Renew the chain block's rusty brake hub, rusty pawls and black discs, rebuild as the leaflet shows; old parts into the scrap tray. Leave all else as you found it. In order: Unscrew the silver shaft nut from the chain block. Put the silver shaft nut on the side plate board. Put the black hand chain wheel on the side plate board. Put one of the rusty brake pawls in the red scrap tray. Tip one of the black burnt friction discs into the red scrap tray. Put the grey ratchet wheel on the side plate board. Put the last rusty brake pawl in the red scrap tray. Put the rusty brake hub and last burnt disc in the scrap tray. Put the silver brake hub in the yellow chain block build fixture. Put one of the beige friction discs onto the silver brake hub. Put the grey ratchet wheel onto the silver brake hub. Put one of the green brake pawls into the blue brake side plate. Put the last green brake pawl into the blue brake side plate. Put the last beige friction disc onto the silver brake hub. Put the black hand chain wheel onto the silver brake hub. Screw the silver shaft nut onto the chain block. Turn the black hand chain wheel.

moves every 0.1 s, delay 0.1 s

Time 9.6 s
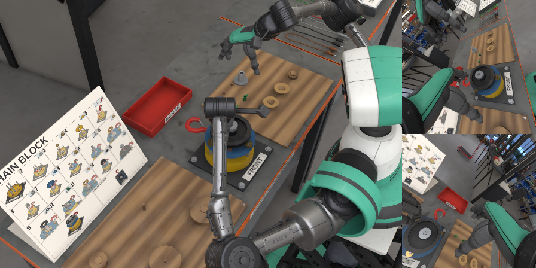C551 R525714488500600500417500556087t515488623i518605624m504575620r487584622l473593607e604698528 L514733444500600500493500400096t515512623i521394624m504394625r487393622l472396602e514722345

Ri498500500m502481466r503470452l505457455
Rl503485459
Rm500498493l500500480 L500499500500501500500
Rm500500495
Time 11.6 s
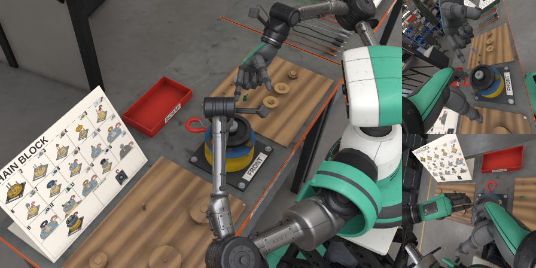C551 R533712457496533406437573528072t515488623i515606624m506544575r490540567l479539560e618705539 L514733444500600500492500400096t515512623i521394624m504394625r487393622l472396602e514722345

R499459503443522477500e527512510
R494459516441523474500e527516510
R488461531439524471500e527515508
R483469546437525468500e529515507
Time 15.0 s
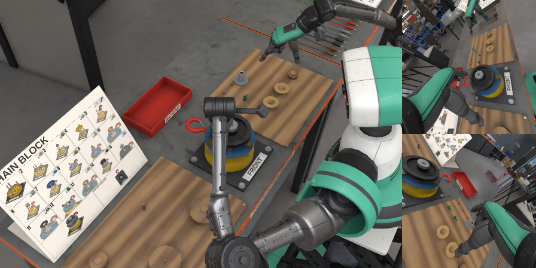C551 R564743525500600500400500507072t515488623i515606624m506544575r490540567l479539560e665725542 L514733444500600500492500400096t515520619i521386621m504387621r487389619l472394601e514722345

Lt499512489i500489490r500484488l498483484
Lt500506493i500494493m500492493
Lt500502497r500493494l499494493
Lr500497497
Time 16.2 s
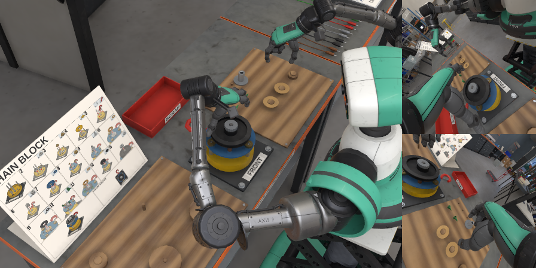C551 R564743526500600500400500507038t515510624i515582625m506544575r490540567l479539560e665725542 L517738456500600500424500435096t515530611i521374610m504373610r487372607l470377586e506724365

Ri500495500 L506512520500548501500i500498499m500499500
Rt500502500i500497500 L505515517500548501500
Rt500502500 L504516514500548500500t500503498i500499499e505494549
Rt500506499i500493499m500500499r500500499l500500499 L502518510499548500500e508482540
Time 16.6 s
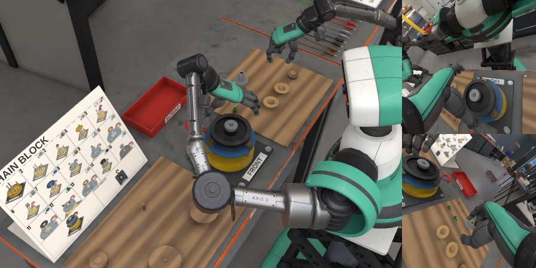C551 R564743526500600500400500507025t515519624i516575625m506544575r490540567l479539560e665725542 L520744464500600500400500496096t515533609i521374610m504373611r487372607l470377586e504726388

Rt499500500i499500500m501500500l499500500 L502517506500544501500e510468528
Rt500508499i500493499m500500499l500500499 L501515503500536501500e511465519
Rt500498501i500502501m500500501l500500501 L500510501500525500500e510470511
Rt500498500 L500505500500513500500e506483507
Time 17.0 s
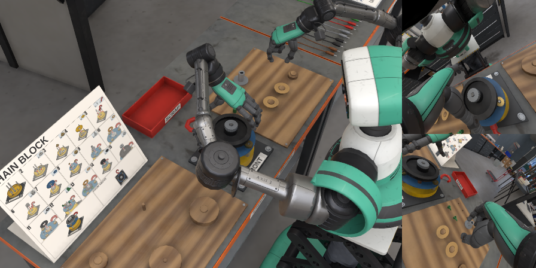C551 R564743526500600500400500507018t515524624i515570625m506543574r490540566l479539559e665725542 L520750466500600500413500550096t515533609i521373610m504373611r487372607l470377586e508716401

hold
Rt500498500
hold
L500500499
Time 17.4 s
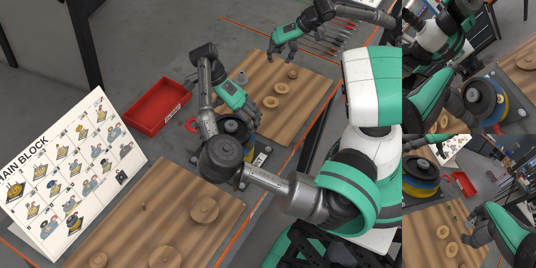C551 R564743526500600500400500507023t515520624i516573626m506543575r490540566l479539560e665725542 L520751466500600500417500556096t515533609i521373610m504373611r487372607l470377586e510712402

hold
hold
hold
L502513501t500496504i500504504m500504504r500504503l501503503
L504527502t500495504m500505504r500504504l502503504
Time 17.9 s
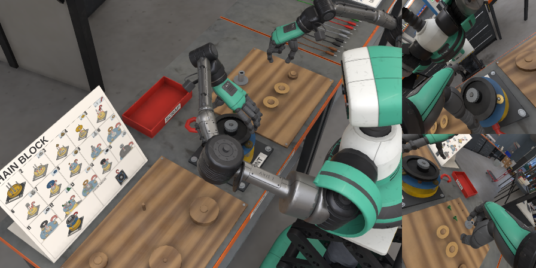C551 R564743526500600500400500507023t515520624i516573626m506543575r490540566l479539560e665725542 L520751466500600500417500556096t515533609i521373610m504373611r487372607l470377586e509712402

L504535501t500497503i500501500m500501500r500504504l501503504
L504531501t500493504i500504501m500502500e497512499
L503519500t500502499i500501501m500501501l500501501e499505499
L502507500t500498501i500501501m500501501
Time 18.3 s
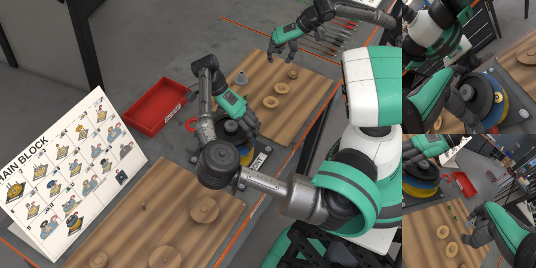C551 R564743526500600500400500507023t515520624i516573626m506543575r490540566l479539560e665725542 L522763466500600500417500556096t515528614i521377612m504376613r487377611l471381591e508717402

Lt500498500r500503502l501502502
L500501500t500496503i500502502m500502501r500505504l501503503
hold
Lt500495503i500502501
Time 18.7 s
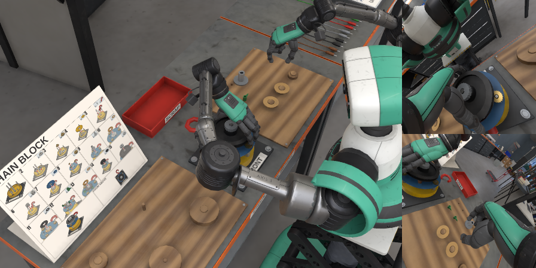C551 R564743525500600500400500507023t515520624i516573626m506543575r490540566l479539560e665725542 L522765467500600500417500556096t515530612i521378613m504377614r487380613l472384593e508717402

Lt500495502i500502500l500501501
Lt500495502i500502501m500501501r500502501l500502501
Li500502501m500502501l500502501
Lt500496502m500502501r500502501l500501501
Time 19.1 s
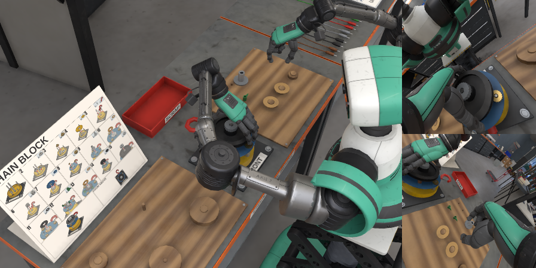C551 R564743526500600500400500507023t515520624i516573626m506543575r490540566l479539560e665725542 L522765467500600500417500556096t515526615i521381615m504379616r488383616l472387596e508717402

Li500501501
Lt500496502i500501501m500501501
Lt499495502i500502501
Lt499495502i500503501
Lt499495502m500501500
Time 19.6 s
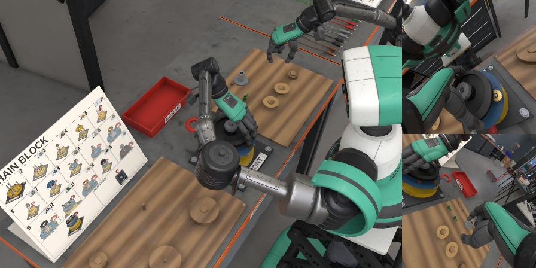C551 R564743526500600500400500507023t515520624i516573626m506543575r490540566l479539560e665725542 L522765467500600500417500556096t516523616i521382616m504381617r488384616l472387596e508717402

Lt500494503i500504502
Lt500494503i500505502m500501500
Lt500493503m500501501
Lt500492504i499506503
Lt500491504m500502501
Lt500489504i499506503
Lt501484505i499510504m500505502r500503502l500503502
L502500499500498500500t501483505
L502499499500489500500t501483506i499511505m500505502
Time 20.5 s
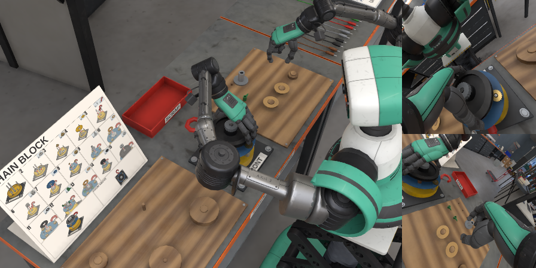C551 R564743526500600500400500507023t515520624i516573626m506543575r490540566l479539560e665725542 L522765467500600500417500556096t515522617i521383617m504384618r488385617l472388597e508717402

L503498498500476500500t501482506i499512505m500506502
L503498497500459500500t503482506i498513505e493499465
Re499502501 L503499497500445500500t508480506
L503500498501438500500t508479507i496513505
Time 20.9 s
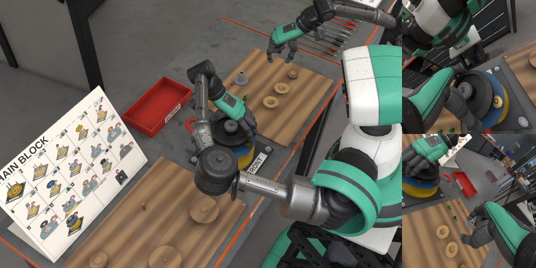C551 R564743526500600500400500507023t515520624i516573626m506543575r490540566l479539560e665725542 L522764467500600500405500530096t511522617i523384617m505385619r488387618l472390598e507717396

L503500499501437500500t507478507i496513505m499505502r500501500e499496440
L502499501501437500500t506477507m499506502r500505502
L501500502501436500500t504475507i496516506m498509503r500506502l500501501e509489447
Re500501501 L499500503501439500500t502473507i496517506l500502502
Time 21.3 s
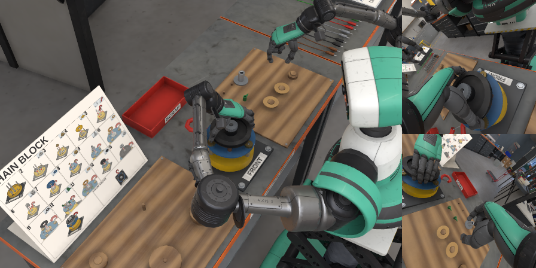C551 R564743525500600500400500507023t515520624i516573626m506543575r490540566l479539560e665725542 L523764466499600499413499450096t517521618i522384618m505385619r488386618l472390598e506715375

L498500503502442500500t503471507m499509503r500506502e513483466
L497501503502446500500
L495500503502448500500t503469507i496517505m499509502e514473485
L495500502501450500500
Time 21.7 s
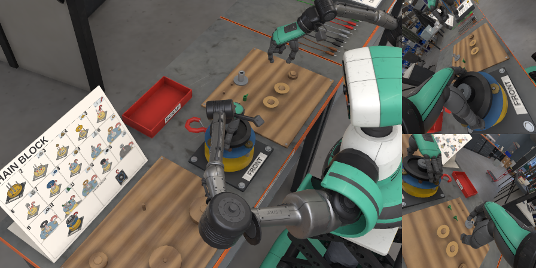C551 R564743525500600500400500507023t515520624i516573626m506543575r490540566l479539560e665725542 L524763467499600499473499404096t517521618i523386619m505386620r488387618l472392600e511710361

L496500502501452500500t504467507i496518505m498509502r501506502
L496500502501457500500t505466507i495519506m498510502
L496500501501472501500
L496500500501487501500
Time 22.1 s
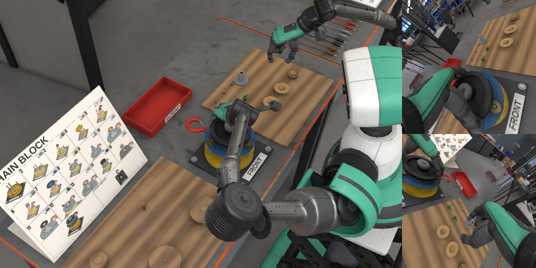C551 R564743525500600500400500507023t515520624i516573626m506543575r490540566l479539560e665725542 L523763467501600500533499406096t515521618i523385619m505386621r488388619l472392600e514700362

hold
Lr501507502
L496500500500497501500
L496500500500490501500
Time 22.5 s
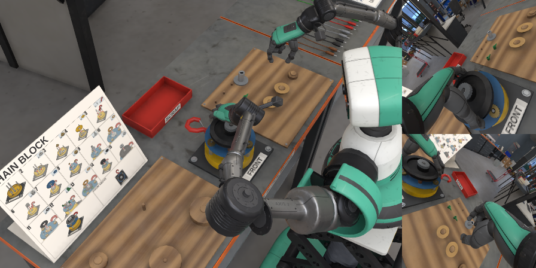C551 R564743525500600500400500507023t515520624i516573626m506543575r490540566l479539560e665725542 L523763467501600500541500409096t517521619i522385619m504386621r488388619l472392600e515698363

L496500501501479501500e504487512
L496500501501464501500e507478526
L495500501501449501500e510471541
L494499501501440501500e514470554
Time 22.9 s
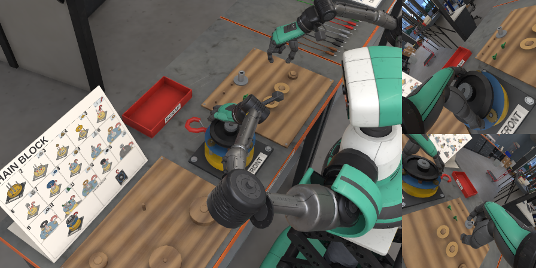C551 R564743525500600500400500507023t515520624i516573626m506543575r490540566l479539560e665726542 L523763468501600499561499421096t517521619i522385619m504386621r488388619l472392600e516694367

L494499501500437502500t500467506i495520505m501510501r501508503e516475561
L495500501500437502500t497467506m501509501r502507502e517483561
L495500501500438501500t495466506e517490558
L496500500500443501500t494466506m502508501r503507502e515497549
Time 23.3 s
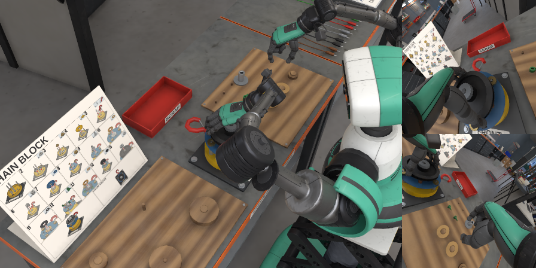C551 R564743526500600500400500507023t515520624i516573626m506543575r490540566l479539560e665725542 L522763468501600500600499491096t521521619i520385619m503387621r487390620l472392600e521684389

L496499499499450501500e511502540
L497500498498465501500
L498500498498483501500
L499500498499495501500t497467506i498518506m502509502r503509503
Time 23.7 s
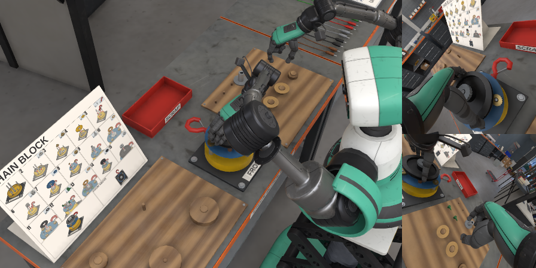C551 R564743526500600500400500507023t515520624i516573626m506543575r490540566l479539560e665725542 L521763468501600501584499555096t516521619i520386619m503386620r487389619l472392600e525684404

hold
hold
L498500499498502501500t499477505i498513504m501507501r502508502
L498500499498504501500t499494502i499504501m500502500r500502501
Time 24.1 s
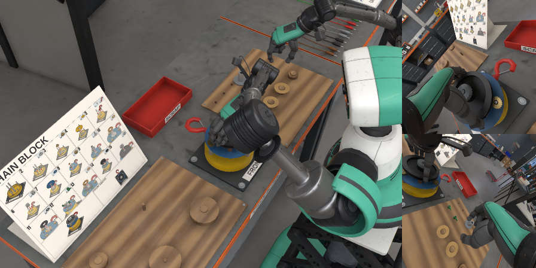C551 R564743526500600500400500507023t515520624i516573626m506543575r490540566l479539560e665725542 L521763468501600501581499558096t516521619i521385619m504386620r487388619l472392600e525685404

L499500499499505501500t500501500i500499500m500499500r500499500l500499500
L499500499499505500500t500501499i500499499m500499499r500498499l500498499
L499499499499506500500t499501498i500498498m500498498r501498498l500497498
L499500499499506500500t499501499i500498498m500497498r500497498l500496497
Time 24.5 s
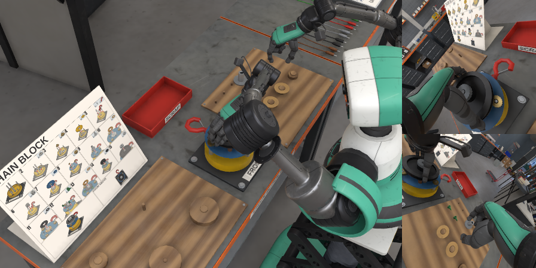C551 R564743526500600500400500507023t515520624i516573626m506543575r490540566l479539560e665725542 L521763468500600501584499554096t517524618i521384618m504385620r487387619l472392600e525684404

L500499499499505501500t498504497i500493495m500493495r500492494l500494495
L501498498499505500500t498508493i500493494m500492494r500489492l499491492
L501488498499506500500t496508493i500496497m500495496r500492494
L500479499500508500500t498503496r500496496
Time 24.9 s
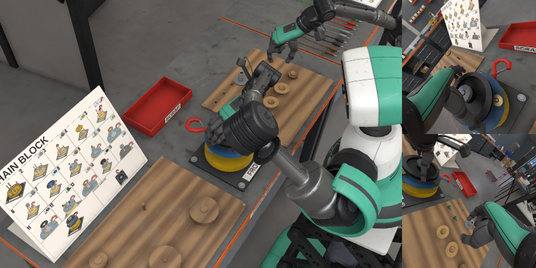C551 R564743526500600500400500507023t515520624i516573626m506543575r490540566l479539560e665725542 L520763468500600500588500548096t516529614i521378613m503378615r487379613l472386595e525684402

L501478500500519500500t500499501l499496496e501491480
L501485499500531500500t501498502m501499500e497494471
L501490498500538500500e493499465
L501493498500538500500e490505464
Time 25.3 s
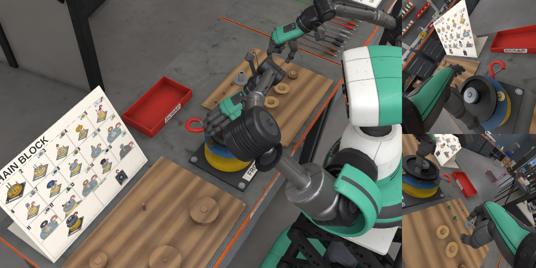C551 R564743526500600500400500507023t515520624i516573626m506543575r490540566l479539560e665725542 L521756468500600500597500524096t515532611i521377612m504376613r487376609l471380589e525681395

L501494499500532500500e491507469
L501496500500524500500e494506476
L501497500500513500500e497504487
hold
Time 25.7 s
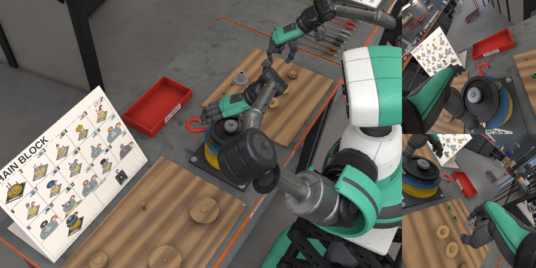C551 R564743525500600500400500507023t515520624i516573626m506543575r490540566l479539560e665725542 L521753467500600500598500479096t515531612i521377612m504375613r487375609l471379588e522683382

L500500500
hold
hold
Lt500499500
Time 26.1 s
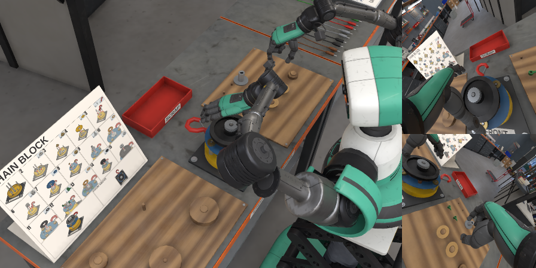C551 R564743526500600500400500507023t515520624i516573626m506543575r490540566l479539560e665725542 L521753467500600500597500475096t515531612i521377612m504375613r487375609l471379588e521684381

Lt500496503i501504504m500503502r500509504l500502502
Lt502490507i502509508m501509506r500544506l501519513
Lt500485509i503510508m502514509r502576483l505559513
Lt499486508i502513507m502515509r503569459l508576485
Lt501491505i501510505m501510506r505537454l507557457
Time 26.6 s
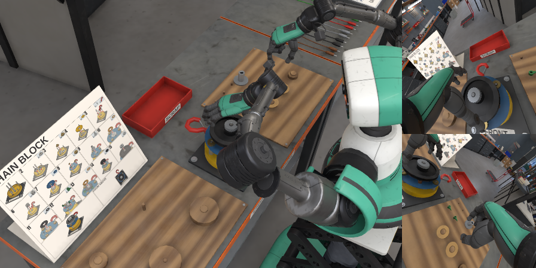C551 R564743526500600500400500507023t515520624i516573626m506543575r490540566l479539560e665725542 L521753467500600500597500476096t516522618i523384619m505384619r484423614l472404603e521684381

Lr502509477
Lt500498500r500501490l502503483
Lt498499500r500500496l501500495
L500500500500509500500t498494501i500506501m500506500
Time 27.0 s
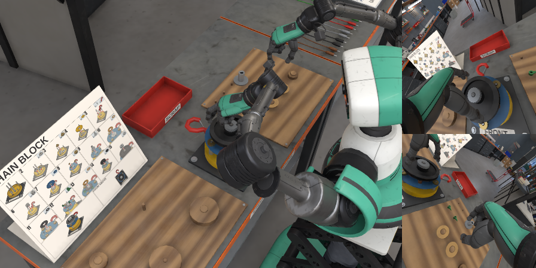C551 R564743526500600500400500507023t515520624i516573626m506543575r490540566l479539560e665725542 L521753467500600500597500476096t517513623i524393624m506393625r490460570l479461562e521684381

L500500500500524500500t499489502i500511501m500512500
L500501499500539500500t500485501i500512500m500512500r500500499e489520464
L500502498500548500500t500488500i500512500m500512500
L501502498500552500500t500491500i500513500m500512500
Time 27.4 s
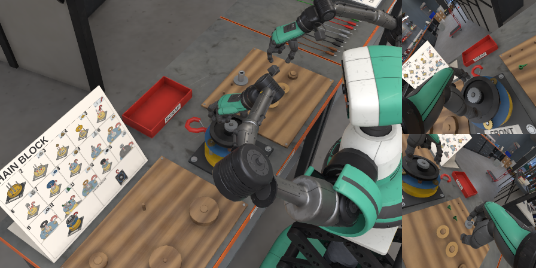C551 R564743526500600500400500507023t515520624i516573626m506543575r490540566l479539560e665725542 L521753468500600500586500449082t515502625i524405625m506404625r490460566l479461560e519688373

L501502499500554500500t500490500i500514500m500512500e489535465
L501502500500554500500t500487500i500512500m500512500
L501502500500554499500t500494500i500501500m500501500
L501502500500553499500t500501500i500501500m500501500e486536498
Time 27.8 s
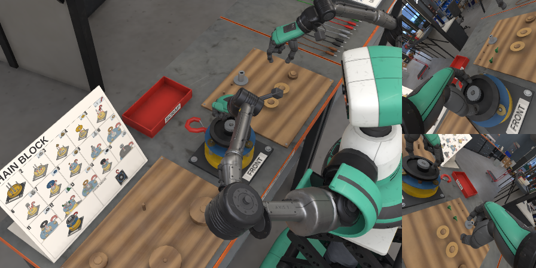C551 R564743525500600500400500507023t515520624i516573626m506543575r490540566l479539560e665725542 L522754467499600499530499405053t515488624i524421625m506419625r490460566l479461560e514701360

L500501499500553499500t500498500i500502500m500504500
L500502499500554499500t500496500m500505500
L501501500500555499500m500504500e488517530
L502502500500555499500t501487498i499507499m500506499r500500499l500500499
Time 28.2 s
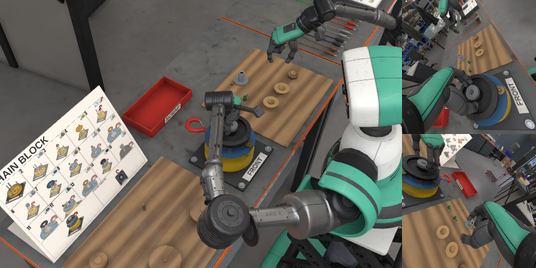C551 R564743525500600500400500507023t515520624i516573626m506543575r490540566l479539560e665725542 L522755467499600499460499409047t515485624i524423625m506423625r490460566l479461560e509713363

L502501500500555499500t500499500i500501500m500501500r500499500l500499500e492507543
L501502500499555499500r500500501l500499500
L501501500499555499500t499505501i500497501m500498501r500500501l500500501
L502502500499555499500m500499500e502502551
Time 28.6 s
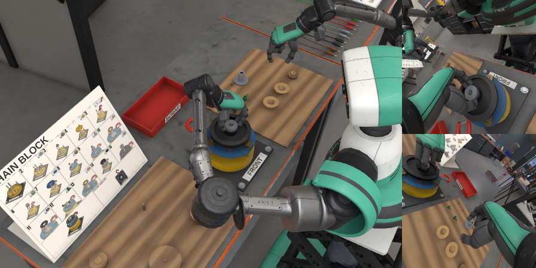C551 R564743526500600500400500507023t515520624i516573626m506543575r490540566l479539560e665725542 L522756467499600501408499461040t515480624i524426625m506425625r490460566l479460560e505716378

L502501500499555500500t500501500e506496550
L502501500499550501500e509492542
L501501500499541501500
L501499500499529500500
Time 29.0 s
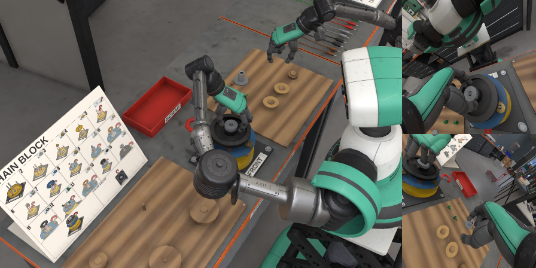C551 R564744526500600500400500507023t515520624i516573626m506543575r490540566l479539560e665726542 L522757467500600501406500533044t515482625i523424626m506424625r490460567l479461560e507717397

hold
L500500499499504501500
Lt500499500
hold
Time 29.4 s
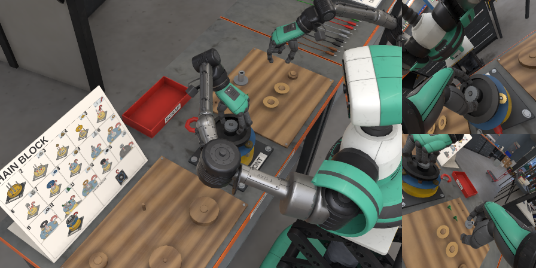C551 R564743525500600500400500507023t515520624i516573626m506543575r490540566l479539560e665725542 L523757467500600500417500556044t515483625i523424626m506424625r490460567l479461560e508716402

L501499500500500500500
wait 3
Li500506500m500505501
Lm500505501
Li500507500m500505500
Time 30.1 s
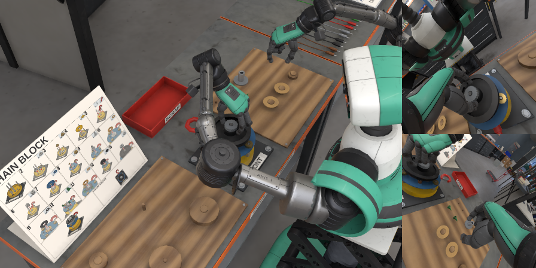C551 R564743526500600500400500507023t515520624i516573626m506543575r490540566l479539560e665725542 L523757467500600500417500556043t515483625i523425626m506425625r490460567l479461560e509716403

Li500507500m500506500
Li500507500m500506500
Li500502500m500506500
Lt500493499i500504498m500502498r500500499l500500499
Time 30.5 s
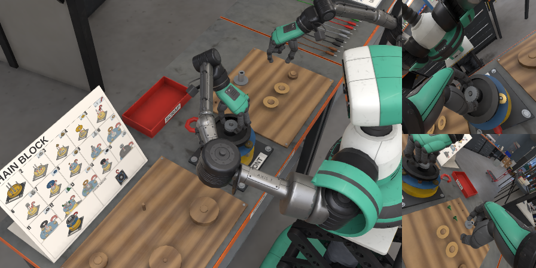C551 R564743525500600500400500507023t515520624i516573626m506543575r490540566l479539560e665725542 L523757467500600500417500556036t515483625i524432626m506432626r490460567l479461560e509716403

Lt501486498i499507498m500504498r500500497l500500497
Lt501482497i499509498m500506497l501500497
Lt501484497r500500497
L500499500500490500500t501483497i499510497m499509497r500500497l501499497
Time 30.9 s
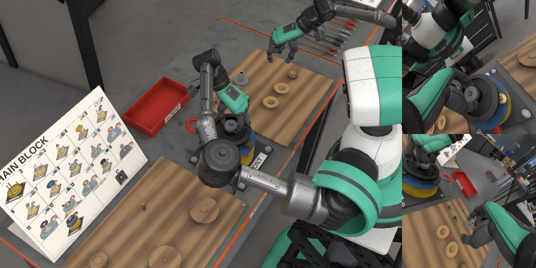C551 R564743526500600500400500507023t515520624i516573626m506543575r490540566l479539560e665725542 L523757467500600500417500556034t515481624i524433626m507432626r490460564l479461557e509716403

L499498500500470500500r500500497e494500479
L499498500501452500500t501482497i498511497r500500497l500500498
L499498499501444500500t502481496r500500497l500500498e492498452
L499498499501443500500t503482496m500510496l500500498
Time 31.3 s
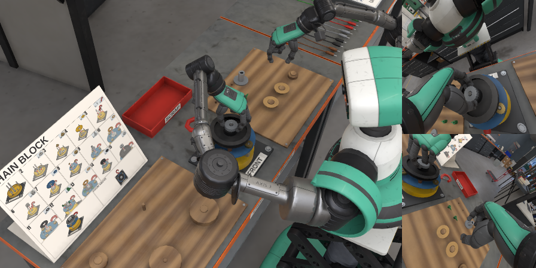C551 R564743526500600500400500507023t515520624i516573626m506543575r490540566l479539560e665726542 L523757467500600500401500515033t514480624i524433626m506432626r490460560l479460555e507717395

L499498499500443500500r500499497l500499498e500493446
L498498499501443500500
L498498499501443500500
L498499499501442500500r499499499l500499499e511488454
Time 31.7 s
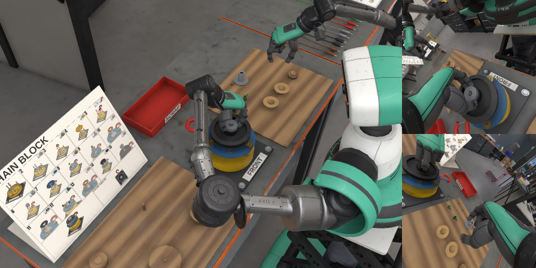C551 R564743526500600500400500507023t515520624i516573626m506543575r490540566l479539560e665725542 L523756467500600499419499441033t514480624i524433626m506431626r490459557l479459552e506715375

L497498499501442500500
L497498499501444500500e515478471
L497498499501447501500t502484497i498513496m500512496r500498499
L497498499501449501500e515469493
